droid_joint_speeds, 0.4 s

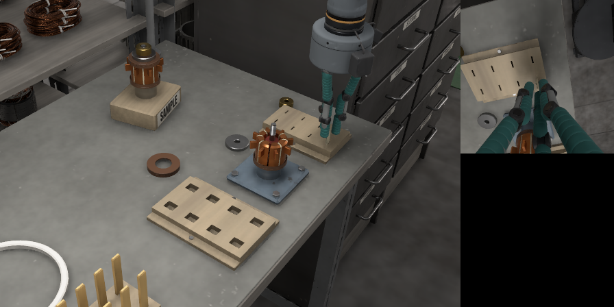R joints -2 5 28 127 -8 32 -126, 506 -12 61, -3 0 -100, -91 -41 2, 12. Torso joints 735. Camera 247 849 689, 37 -69 -62, -86 -50 4

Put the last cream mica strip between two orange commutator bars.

[0.00, 0.00, 0.02, 0.00, 0.00, -0.01, 0.00, 1.00, 0.000]
